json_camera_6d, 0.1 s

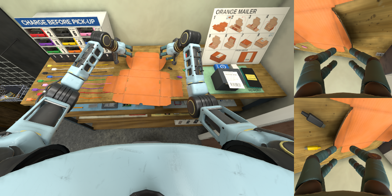R 117 -283 654, -36 -7 93, -93 -3 -36, 29, tips 18 -22 131, 19 23 131, -19 23 131, -19 -23 131. L -127 -298 659, 38 -13 92, -92 -13 36, 29, tips 18 22 131, 19 -23 131, -19 -23 131, -19 23 131. Base. Camera 1353, 0 -48 -88
{"right": {"position": [0.117, -0.283, 0.654], "rotation": [-0.058, 0.997, 0.057, -0.931, -0.033, -0.365], "gripper": 0.029, "thumb": [0.018, -0.022, 0.131], "index": [0.019, 0.023, 0.131], "middle": [-0.019, 0.023, 0.131], "ring": [-0.019, -0.023, 0.131]}, "left": {"position": [-0.127, -0.298, 0.659], "rotation": [-0.076, 0.983, 0.167, -0.922, -0.133, 0.364], "gripper": 0.029, "thumb": [0.018, 0.022, 0.131], "index": [0.019, -0.023, 0.131], "middle": [-0.019, -0.023, 0.131], "ring": [-0.019, 0.023, 0.131]}, "base": [0.000, 0.000, 0.000]}

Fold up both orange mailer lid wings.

{"right": {"position": [0.109, -0.284, 0.654], "rotation": [-0.070, 0.996, 0.055, -0.939, -0.047, -0.341], "gripper": 0.012, "thumb": [0.019, -0.011, 0.128], "index": [0.019, 0.024, 0.131], "middle": [-0.019, 0.023, 0.131], "ring": [-0.019, -0.023, 0.131]}, "left": {"position": [-0.120, -0.298, 0.659], "rotation": [-0.065, 0.984, 0.165, -0.924, -0.121, 0.363], "gripper": 0.012, "thumb": [0.019, 0.010, 0.127], "index": [0.019, -0.023, 0.132], "middle": [-0.019, -0.023, 0.131], "ring": [-0.019, 0.023, 0.132]}, "base": [0.000, 0.000, 0.000]}
